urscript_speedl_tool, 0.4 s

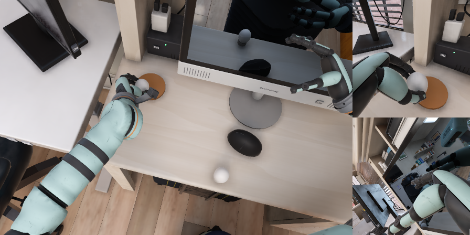R 246 399 285, -100 -5 2, 3 -24 97, 81, tips 13 -10 103, 18 89 104, 3 90 105. L -62 652 372, 47 75 46, 69 0 -72, 34, tips 13 -15 104, 17 -62 105, 3 -61 105. Camera 743, 5 92 39, 100 -6 0

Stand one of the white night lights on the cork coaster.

speedl(in_tool([0.001, -0.001, 0.000, 0.00, 0.00, 0.00]), a=5) # right
rq_move(0) # right
set_thumb([0.000, 0.000, 0.000]) # right
set_index([0.000, 0.000, 0.000]) # right
set_middle([0.000, 0.000, 0.000]) # right
speedl(in_tool([0.031, -0.001, 0.053, 0.00, 0.00, 0.00]), a=5) # left
rq_move(195) # left
set_thumb([0.000, 0.000, 0.000]) # left
set_index([0.000, 0.000, 0.000]) # left
set_middle([0.000, 0.000, 0.000]) # left
